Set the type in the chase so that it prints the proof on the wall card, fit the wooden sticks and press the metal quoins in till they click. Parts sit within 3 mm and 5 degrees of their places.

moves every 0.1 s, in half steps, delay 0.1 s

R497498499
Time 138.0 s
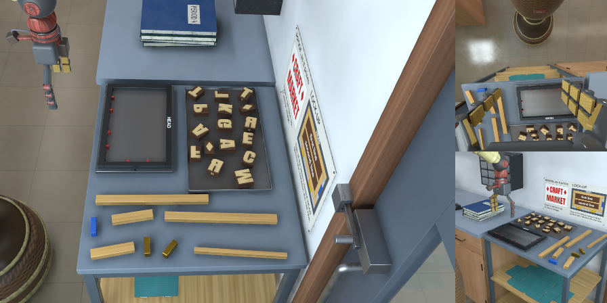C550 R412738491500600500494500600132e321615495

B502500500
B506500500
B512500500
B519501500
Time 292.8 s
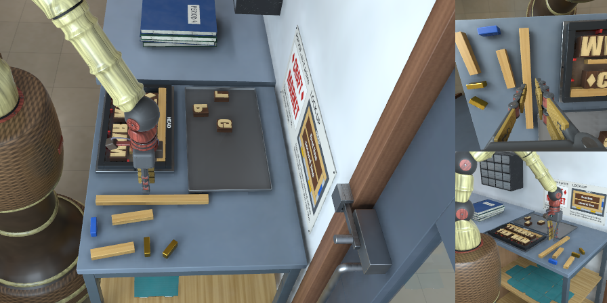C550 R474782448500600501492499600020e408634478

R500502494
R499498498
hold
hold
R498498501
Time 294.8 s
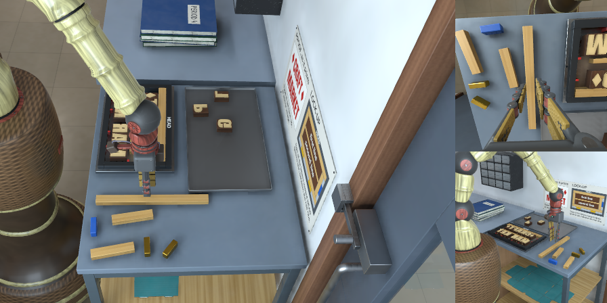C550 R474783447500600500492500600026e409635477

R498498501
R507508502
R515522501
R517532500
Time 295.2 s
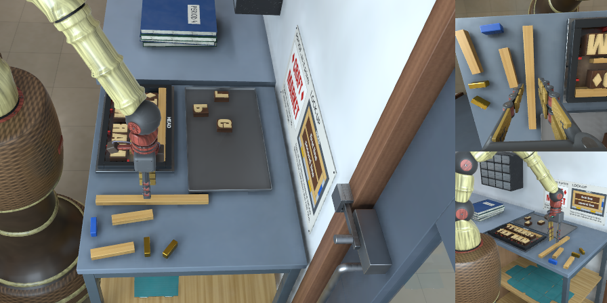C550 R475784447500600500492500600035e410636476

R513534502
R505528502
R499522503
R496512501
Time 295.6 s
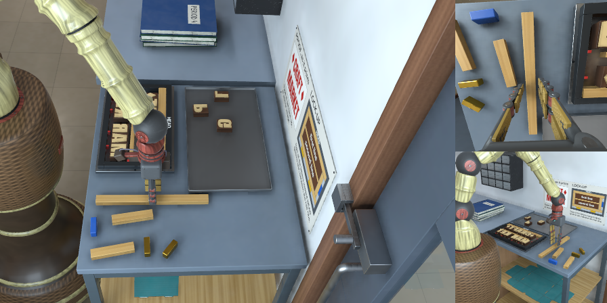C550 R478791447499600500492500600035e415641475

hold
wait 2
R499496503500500500480
hold
hold
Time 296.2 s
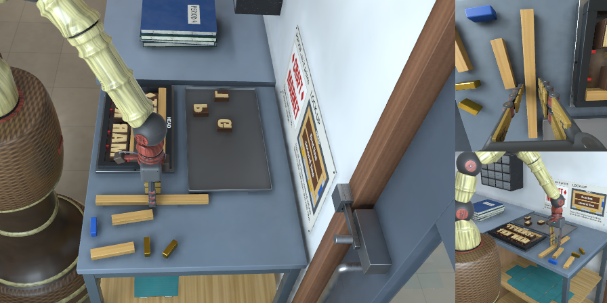C550 R478793447500600500492500600035e416642474

hold
hold
hold
hold
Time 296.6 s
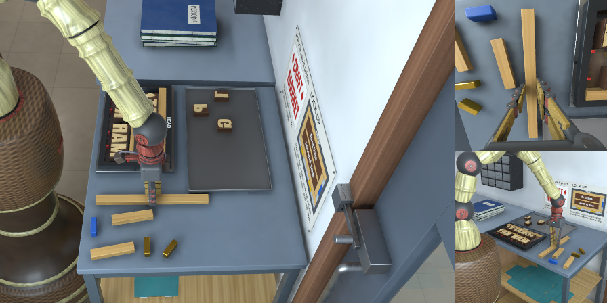C550 R478793447500600500492500600024e416642474

hold
R498486501
R496466501
R495442504500496500500
